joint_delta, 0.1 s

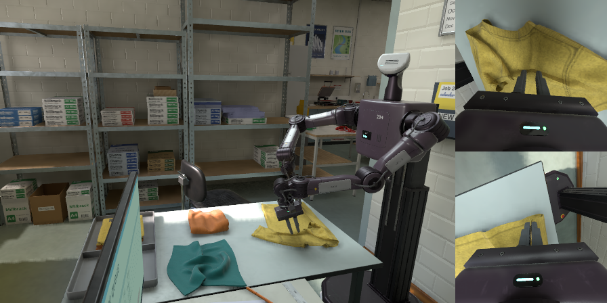R joints 73 43 -104 92 -73 5 63, 374 -203 23, -33 9 -94, -90 25 34, 3. L joints 38 -11 -10 47 -9 -105 -80, 548 75 31, -32 9 -94, 92 -23 -33, 19. Torso joints 743. Base. Camera 1134 1093 662, -26 -94 -24, -97 26 2

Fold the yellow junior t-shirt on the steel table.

R500500500500500500500501 L479502501547510485518513 B500500500
